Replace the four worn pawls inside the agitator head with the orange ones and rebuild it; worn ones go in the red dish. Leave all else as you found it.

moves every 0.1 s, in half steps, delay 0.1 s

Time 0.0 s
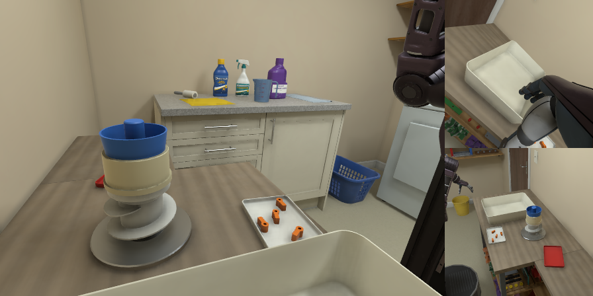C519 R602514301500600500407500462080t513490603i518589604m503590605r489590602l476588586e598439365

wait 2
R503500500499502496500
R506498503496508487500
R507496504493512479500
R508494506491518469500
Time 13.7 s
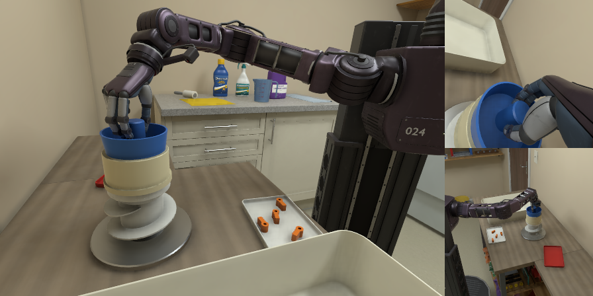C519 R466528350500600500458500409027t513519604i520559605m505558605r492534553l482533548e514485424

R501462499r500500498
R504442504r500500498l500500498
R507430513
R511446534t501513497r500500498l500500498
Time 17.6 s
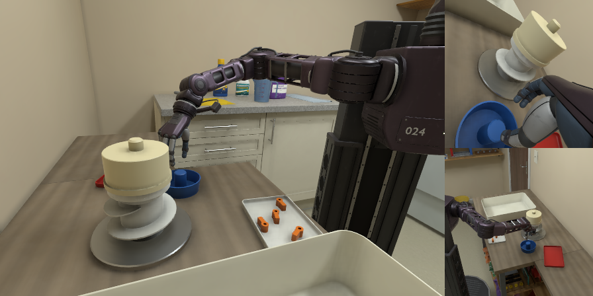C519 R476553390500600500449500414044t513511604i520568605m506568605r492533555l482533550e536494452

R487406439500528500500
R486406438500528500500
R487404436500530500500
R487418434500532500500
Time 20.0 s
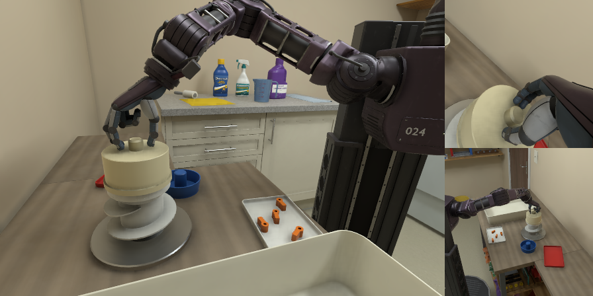C519 R466534349500600500406500466039t513514605i520565605m506565605r492534555l482533550e517469416

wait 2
Rt500505500i500495500m500495500
hold
Rt500505500i500495500m500495500
Rt500504500i500495500m500495500
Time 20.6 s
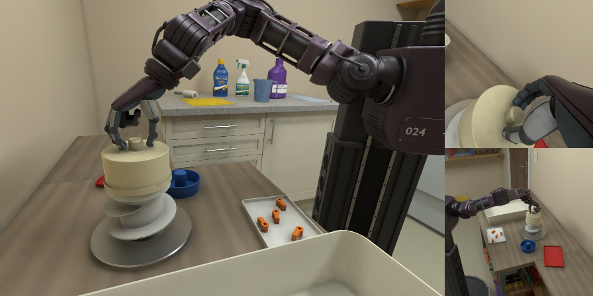C519 R466534349500600500406500466031t513517605i520561605m506561605r492534555l483533550e517469416

Rt500504500i500495500m500495500
Rt500504500i500495500m500495500
Rt500504500i500495500m500495500
Rt500505500i500495500m500499500
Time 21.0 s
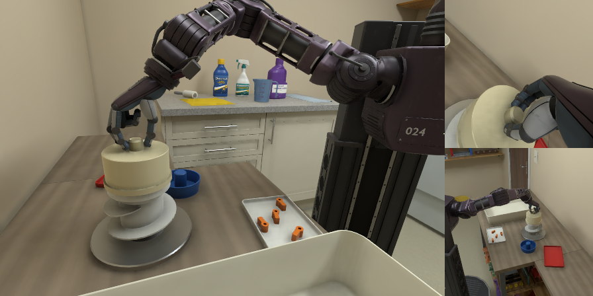C519 R466534349500600500406500466022t513521605i520556606m506556606r492534555l483533550e517469416

Rt500509498i499496499m500495498
Rt503530488i498486495m499485493r500500498l500500498
Rt507545472i496477489m498476486
Rt508548466i496473486m498473484r500500497l500500498
R501492499t508548466i494473487m498472484l500500498
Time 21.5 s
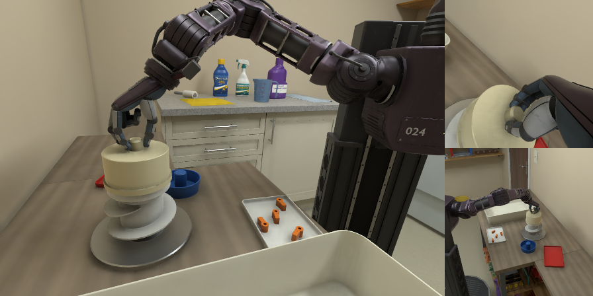C519 R466534350500600500406500466015t514525604i526550604m506555605r492534553l482533548e517469416

R501482499i490478489m498471483r500500498
R500472500500500500500t508547466i493476488r500500498l501500498
R501466501r500500498
R503476500t507542473i494478490m499473485r500500498l500500498
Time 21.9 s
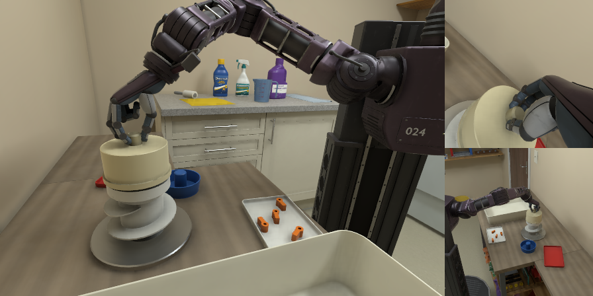C519 R466529350500600500406500466015t513526604i521552605m504556606r492533551l483533546e518468416

Rt506538478i495481491m500476487r500500498l500500498
R501496499t507542473i495478489m500473485r499500498
Rt508545468i496475487m499471483r499501498l500501498
Rt507547466i500472486m500472483l500501499
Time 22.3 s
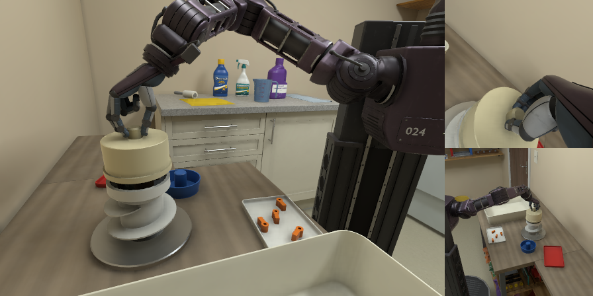C519 R466528349500600500406500466015t516525604i520553605m504554605r492534548l482533544e518468417

R503494500t504545469i497475488m500474485
R503474500t501540476i497479490m500477487r500501499l500501499
R501450499t499533483i497483493m500481491
R500426500t498528488i498485495m500484493r500501499
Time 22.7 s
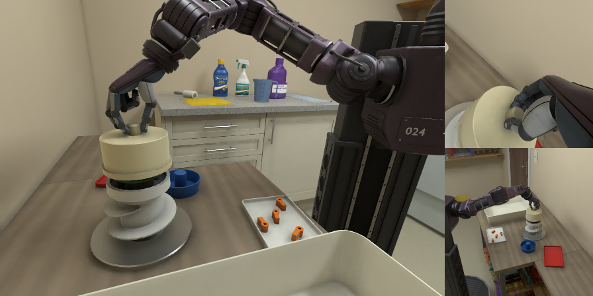C519 R466523349500600500406500466016t515525604i519553605m504555606r492535547l482534543e519466417

R493418504t498525490i499487496m500485494r500501499l500501500
R467436516t498523491i498489496m499486494
R441464526t500522492i498491497r500501500
R419496535t501521492i498492497m500487494
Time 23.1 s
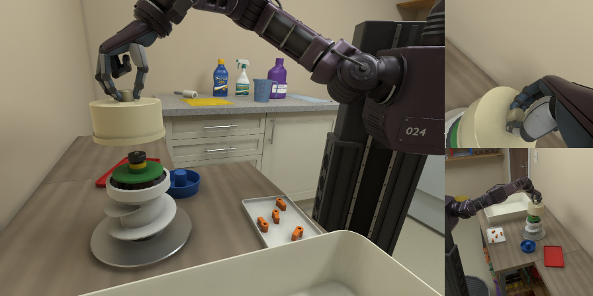C519 R460511352500600500406500466017t511524604i521551605m505556606r492535547l482535543e520466417

R412516540t503520493i498493498e473538487
R422534538m500486494e473540487
R435548531t503519494e473542487
R439564527
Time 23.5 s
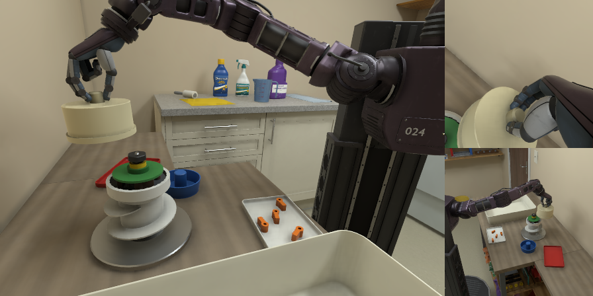C519 R443517360501600500406500466017t511524604i520552605m506556606r492536547l482535543e514474415

R438576528m499487494
R442588527t503519494i498493498
R451594524
R463600517
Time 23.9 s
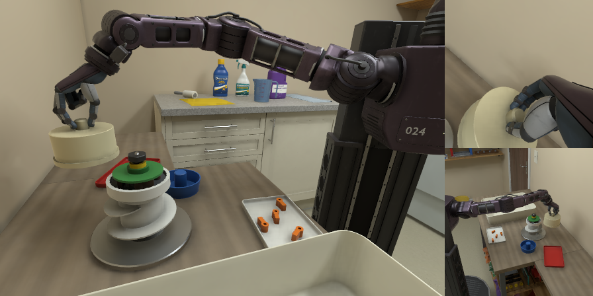C519 R431534366500600500406500466018t512523604i520552605m505555606r492536547l482535543e509486411

R473602513
R482600510
R487592507
R494576503
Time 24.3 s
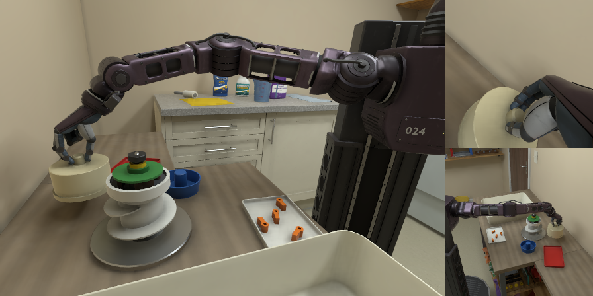C519 R426557368500600500406500466018t512523604i520552605m505555606r492536547l482535543e506496407

R500560500
R504540499
R506526500
R503510500500500500500
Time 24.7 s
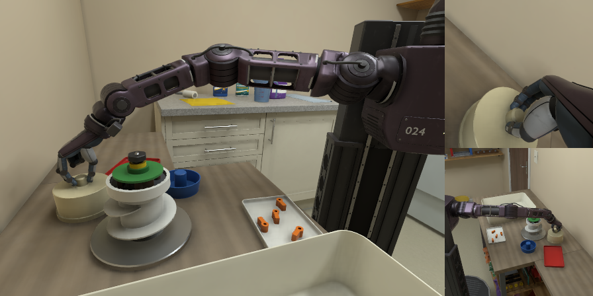C519 R425565368500600500406500466018t512523604i520552605m505555606r492536547l482535543e505500405

R503502500
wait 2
Rt501510498i499497499m500494498
Rt499500500i500499500m500499500
Rt500498500i500502500m500502500
Rt500496500i500505500m500504500
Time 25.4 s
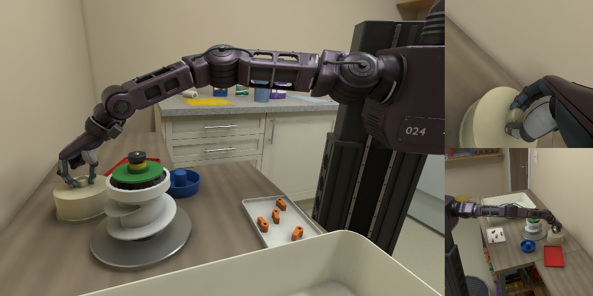C519 R425565368500600500406500466021t512521605i520552605m505556606r492536547l482535543e505500404

Rt501491500i500513500m500511500r500500501l500500501
Rt501489500i500514500m500512500r500497503l500498504
Rt501493500i500510500m500508500r500498505l500499503
R504496499t500498500r500499503l501498504
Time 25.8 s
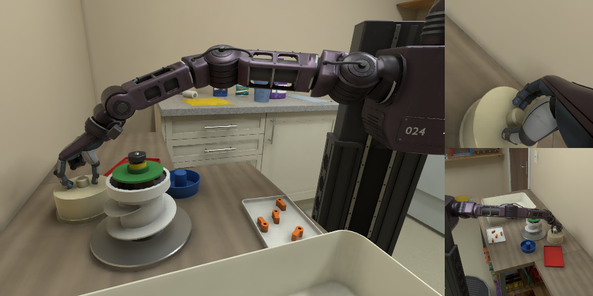C519 R425565368500600500406500466043t513511605i520566605m505567606r492534550l481534546e505500404

Rm500499500r500500502l500500502
Rr500500502
R503486500l500500501
R503462500r500500502l500500501
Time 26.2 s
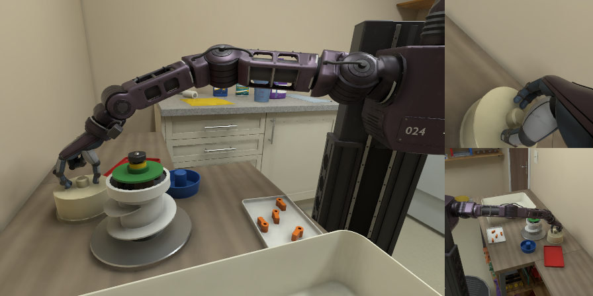C519 R425563368500600500406500466042t513512605i520567605m505566606r492534553l482534548e505500405

R508438497500504500500r500500502
R518422490500510500500l500500501
R533420484500520500500r500500502l501499502
R551430477500530500500
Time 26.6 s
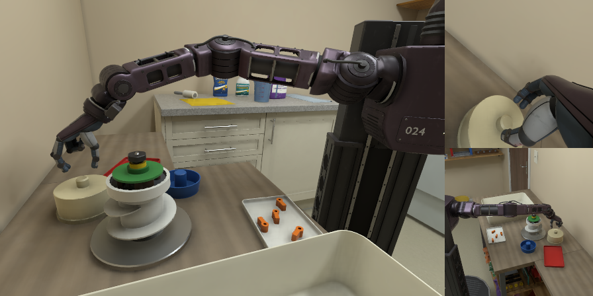C519 R428550367500600500404500473042t513512605i520567605m505566606r492534555l482533549e507492409

R561438473500536500500e518432507
R564442470500540500500e517442500
R562442469500540500500e514454494
R562444469499540499500e513460490
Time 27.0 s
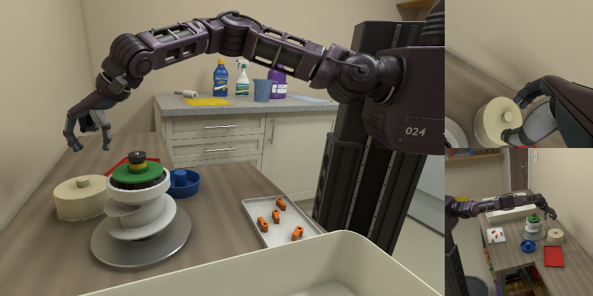C519 R441538361499600501400499499042t513512605i520567605m505566606r492534556l482533550e511479410

R562446472499540499500
R562446472500540500500e514454475
R562454472500538500500e520442460
R561472470499538499500e524438448
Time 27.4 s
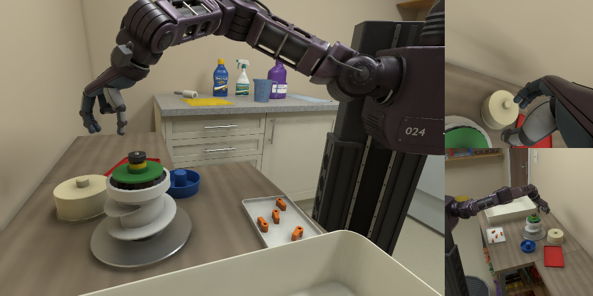C519 R453528356499600501404499527042t513512605i520567605m505566606r492534556l482533550e514468405

R559488472499538499500e525442441
R557496474500536500500e524452439
R547502479500528500500e518466448
R531508486500520497500e511482463
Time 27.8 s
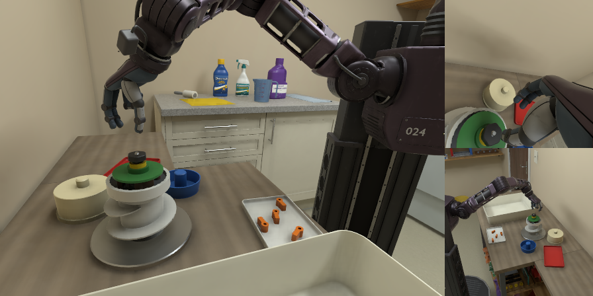C519 R465527350499600500414499551042t513512605i520567605m505566606r492534556l482533550e519458393

R516518493500510497500e501496476
R506530497
R503530500
R501518501
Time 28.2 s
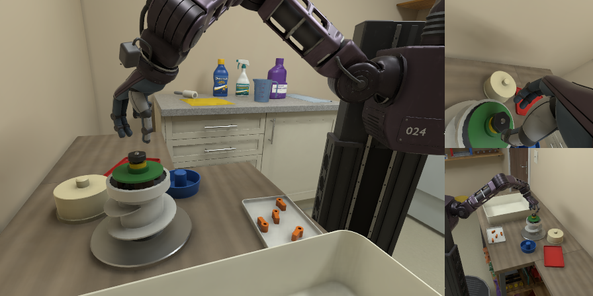C519 R466531349500600501415500553042t513512605i520567605m505566606r492534556l482533550e519458389

hold
hold
hold
hold
R501500499500510500500
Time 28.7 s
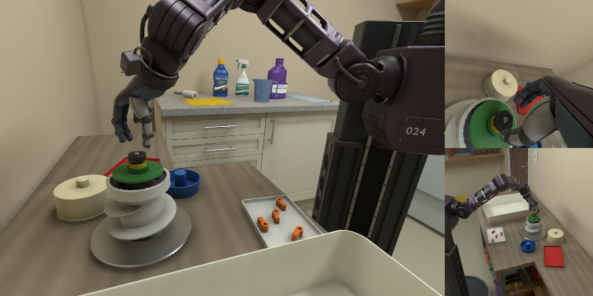C519 R466532350500600501415500553042t513512605i520567605m505566606r492534556l482533550e519459389

R503502500500522500500e504498470
R501502499499532501500e508494455
R501504499499536501500
R503510500500534500500e500506458
